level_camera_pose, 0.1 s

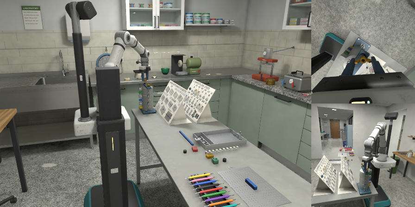R -95 431 2104, 1 100 0, 58 -1 82, 49. Base. Camera 713, 0 30 95, 100 0 0
R476608776501600500558499582049 B500500500

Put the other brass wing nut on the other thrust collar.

R476609776501600500558499582040
